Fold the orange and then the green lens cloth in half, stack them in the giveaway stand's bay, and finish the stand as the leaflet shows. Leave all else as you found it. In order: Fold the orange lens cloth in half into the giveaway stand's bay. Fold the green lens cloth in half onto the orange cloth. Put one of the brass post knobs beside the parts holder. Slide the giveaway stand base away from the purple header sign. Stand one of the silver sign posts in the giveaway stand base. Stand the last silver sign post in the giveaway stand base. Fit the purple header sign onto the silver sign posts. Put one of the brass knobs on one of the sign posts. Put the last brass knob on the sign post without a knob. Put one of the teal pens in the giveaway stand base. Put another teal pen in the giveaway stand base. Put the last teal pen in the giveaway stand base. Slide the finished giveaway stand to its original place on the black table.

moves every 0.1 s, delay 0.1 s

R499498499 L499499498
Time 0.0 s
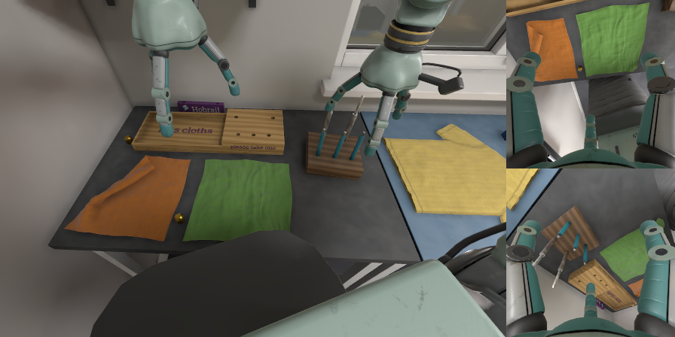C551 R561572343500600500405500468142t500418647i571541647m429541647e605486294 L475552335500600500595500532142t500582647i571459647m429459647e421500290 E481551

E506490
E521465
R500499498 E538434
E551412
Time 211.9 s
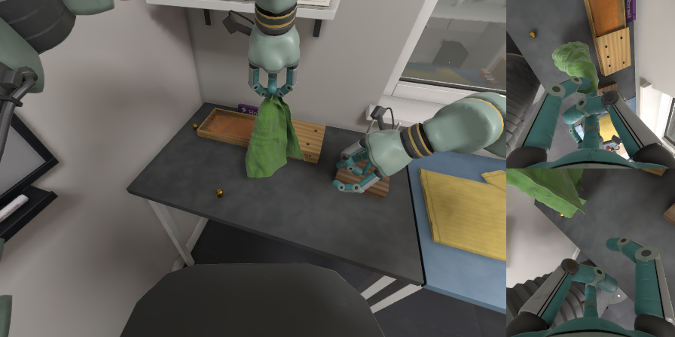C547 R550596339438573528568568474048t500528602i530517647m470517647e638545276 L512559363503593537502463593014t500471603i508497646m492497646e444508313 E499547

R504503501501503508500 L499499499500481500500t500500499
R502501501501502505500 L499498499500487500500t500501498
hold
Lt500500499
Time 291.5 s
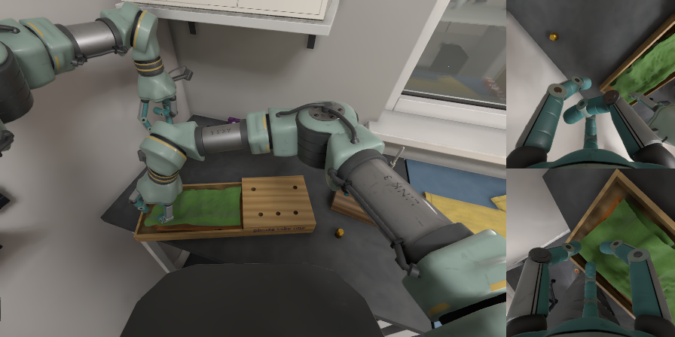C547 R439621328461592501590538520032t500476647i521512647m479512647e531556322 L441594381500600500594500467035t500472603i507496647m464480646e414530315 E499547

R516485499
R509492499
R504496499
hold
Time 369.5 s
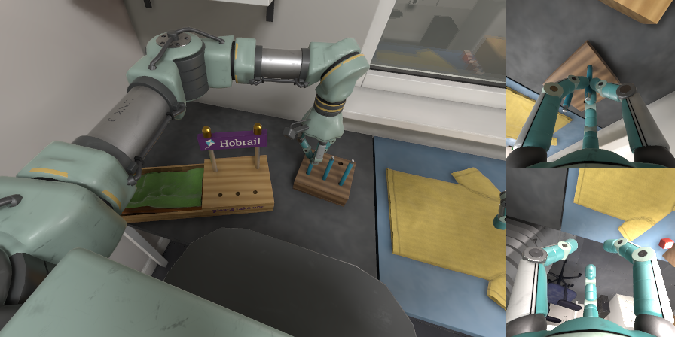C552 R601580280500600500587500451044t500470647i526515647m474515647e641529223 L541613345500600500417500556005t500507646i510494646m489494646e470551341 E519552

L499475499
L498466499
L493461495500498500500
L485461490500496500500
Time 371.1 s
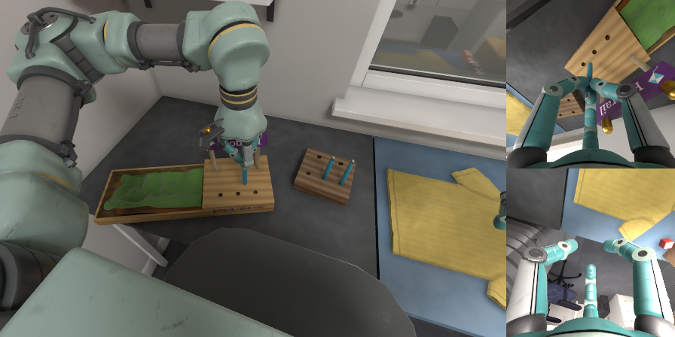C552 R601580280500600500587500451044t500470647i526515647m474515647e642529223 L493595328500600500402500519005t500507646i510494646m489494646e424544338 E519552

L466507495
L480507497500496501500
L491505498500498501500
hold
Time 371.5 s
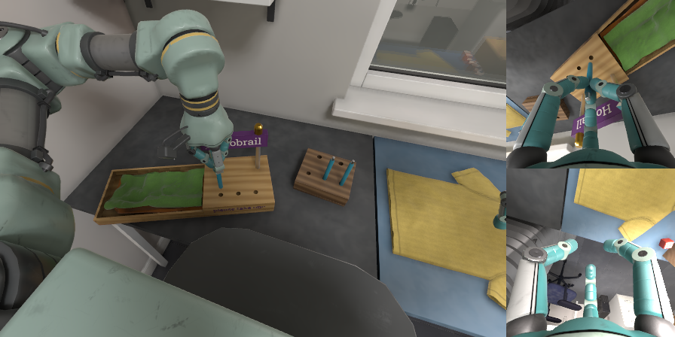C552 R601580280500600500587500451044t500470647i526515647m474515647e642529223 L480597326501600500400501510005t500507646i510494646m489494646e411547333 E519552

hold
Li485506492m513507493
hold
hold
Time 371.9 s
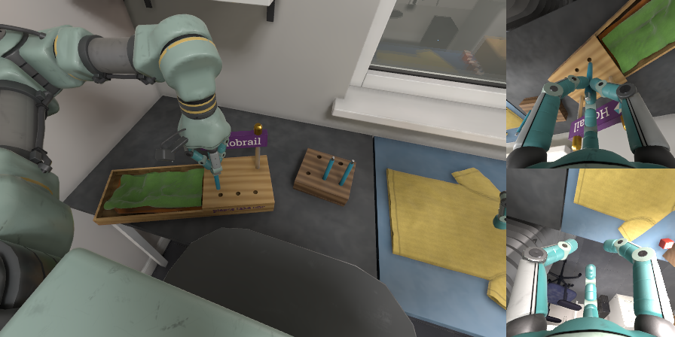C552 R601580280500600500587500451044t500470647i526515647m474515647e642529223 L479598326500600500400500509005t500507646i510494646m489494646e410547333 E519552

L500503499t500491496m514507492
L501506498
L501511497
L501514497
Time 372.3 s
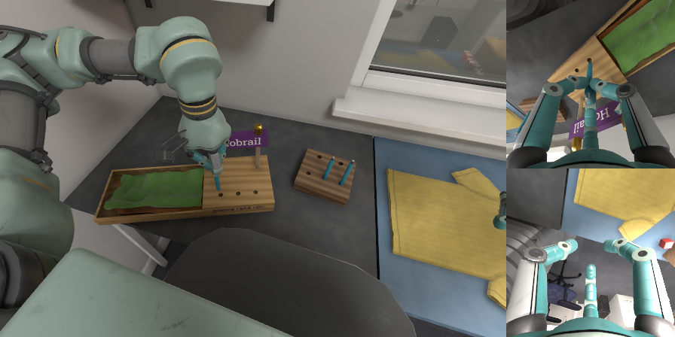C552 R601580280500600500587500451044t500470647i526515647m474515647e642529223 L480599326500600500400500509005t500507646i510494646m489494646e410548333 E519552

L500516498e500509501
L499517499e500509500
L498519500e497508499
L498521501e497512500
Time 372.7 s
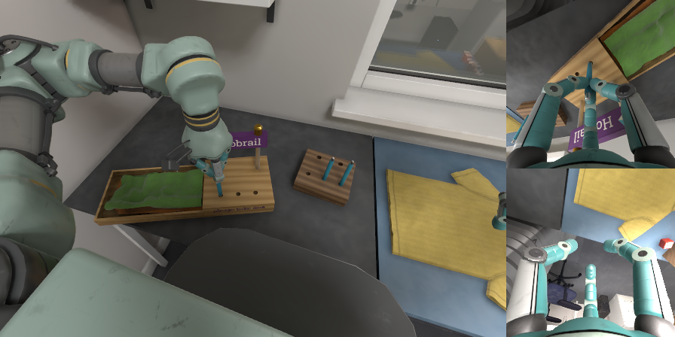C552 R601580280500600500587500451044t500470647i526515647m474515647e642529223 L480605325500600500400500509005t500507646i510494646m489494646e411551333 E519552

L498518500
L499514500
hold
L499504499
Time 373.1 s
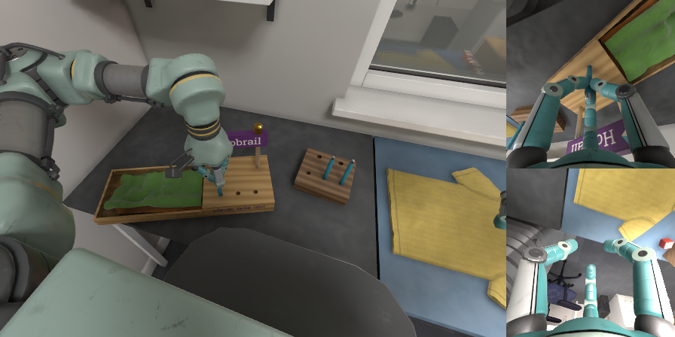C552 R601580280500600500587500451044t500470647i526515647m474515647e642529223 L480611326500600500400500509005t500507646i510494646m489494646e410554333 E519552

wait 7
L500499499
hold
hold
Lt500496497i493504496m507504496
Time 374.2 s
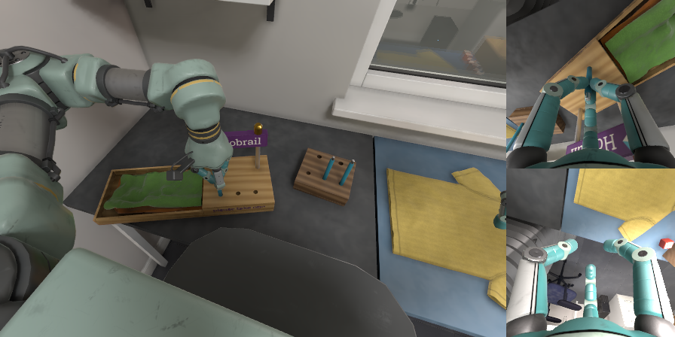C552 R601580280500600500587500451044t500470647i526515647m474515647e642529223 L480612326500600500400500509005t500507646i510494646m489494646e410555333 E519552

Lt500501500i499500500m501500500
Lt500501500i501499500m499499500
Lt500502500i502498500m498498500
Lt500503500i503498500m497498500
Lt500510500i507496500m493496500
Lt500516500i512493500m488493500
Li509495500m492495500
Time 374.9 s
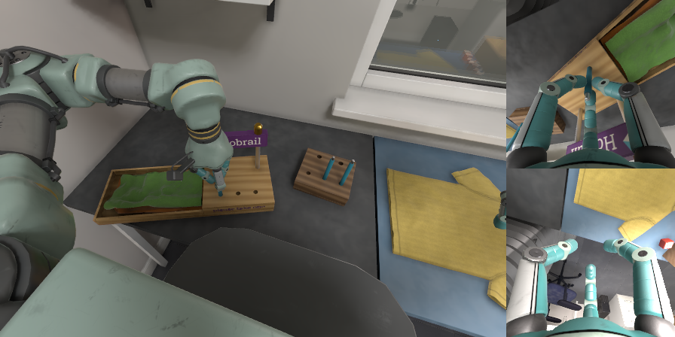C552 R601580280500600500587500451044t500470647i526515647m474515647e642529223 L480612326500600500400500509015t500512647i514492647m485491646e410555333 E519552

Lm495498500
Lt500503500m499500500
hold
hold
L499493500
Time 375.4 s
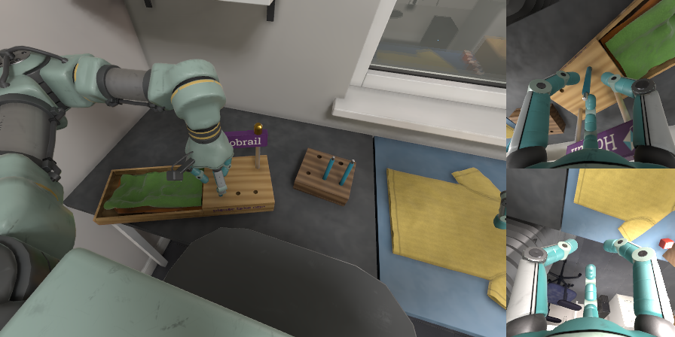C552 R601580280500600500587500451044t500470647i526515647m474515647e642529223 L480612326500600500400500509037t500526647i523487647m477487647e410555333 E519552

L500484500
L504474501500501499500
L512465501500502500500
L525462504500505500500
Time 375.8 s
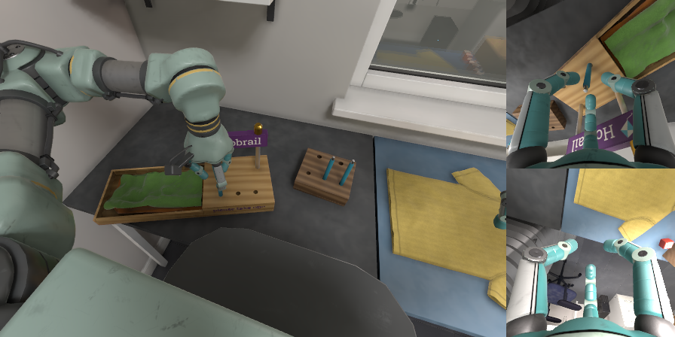C552 R601580280500600500587500451044t500470647i526515647m474515647e642529223 L480607326500600500400500509037t500526647i523487647m477487647e410552333 E519552

L540464507500508500500
L552470510500511500500
L560475512500512500500
L564481512500513500500
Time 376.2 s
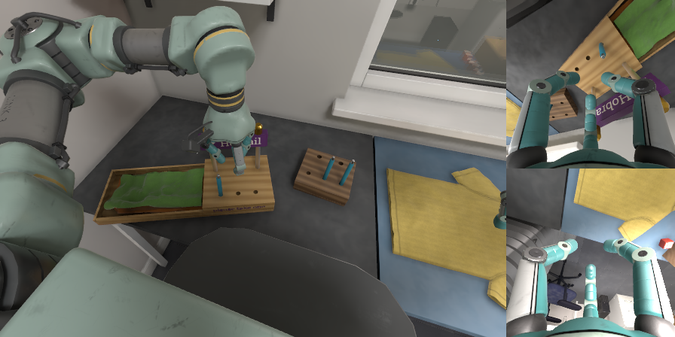C552 R601580280500600500587500451044t500470647i526515647m474515647e642529223 L493596329500600500402500518037t500526647i523487647m477487647e422545338 E519552

L566488513500513500500
L566497512500514499500
L567506513500514499500
L566512513500514499500
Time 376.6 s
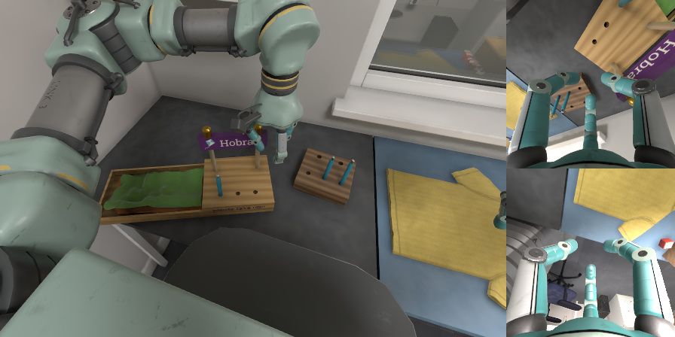C552 R601580280500600500587500451044t500470647i526515647m474515647e642529223 L515593333500600500406500533037t500526647i523487647m477487647e443540342 E519552

L567515513501513499500
L565515513501513499500
L563515512501513499500
L554513511501511499500
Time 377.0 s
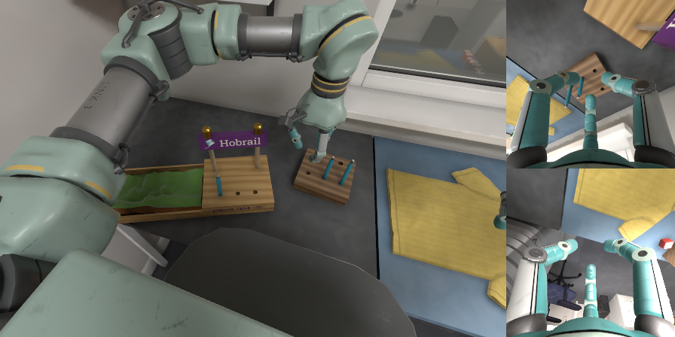C552 R601580280500600500587500451044t500470647i526515647m474515647e641529223 L537598338500600499412500547037t500526647i523487647m477487647e464541341 E519552

L542509508501509499500
L527505505501506499500
L513502503
hold
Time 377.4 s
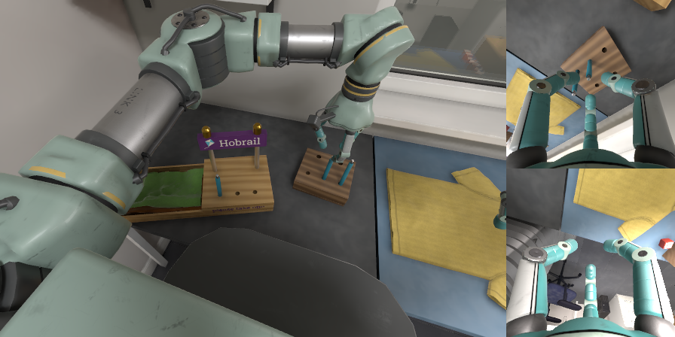C552 R601580280500600500587500451044t500470647i526515647m474515647e641529223 L551601340500600500417500556037t500526647i523487647m477487647e479543338 E519552

hold
L499499499
hold
L499500499t500496500i496502500m503502500
L498506499t500495500i496503500m504502500
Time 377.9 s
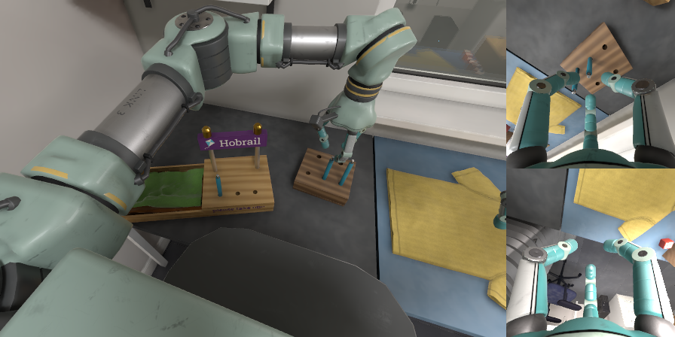C552 R601580280500600500587500451044t500470647i526515647m474515647e641529223 L552601341501600500417500556037t500526647i523487647m477487647e481543338 E519552

L497514499t500495500i496503500m504502500
L497524499t500495500i496503500m504502500
L498530499499500501500t500495500i495503500m504502500
L498526499t500495500m504502500
